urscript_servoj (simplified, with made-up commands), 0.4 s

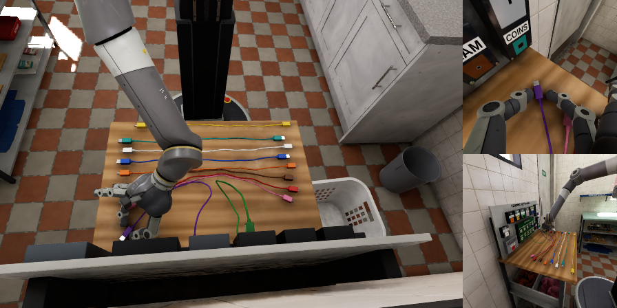R joints 42 87 35 87 62 -66 64, 674 -282 822, 38 -57 -73, -83 -55 -1, 24, tips 0 -25 176, 30 125 157, 0 22 178, -30 127 155. Torso joints 968. Camera 863 -119 1565, -45 17 -88, 15 98 11
servoj([0.7353, 1.5241, 0.6170, 1.5227, 1.0776, -1.1547, 1.1225])
rq_move(215)
set_thumb([0.000, -0.025, 0.176])
set_index([0.030, 0.125, 0.157])
set_middle([0.000, 0.022, 0.178])
set_ring([-0.030, 0.127, 0.155])
set_torso([0.968])

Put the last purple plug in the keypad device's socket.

servoj([0.7415, 1.5337, 0.6124, 1.5238, 1.0534, -1.1505, 1.1479])
rq_move(253)
set_thumb([0.000, -0.018, 0.176])
set_middle([0.000, 0.015, 0.178])
set_ring([-0.030, 0.124, 0.157])
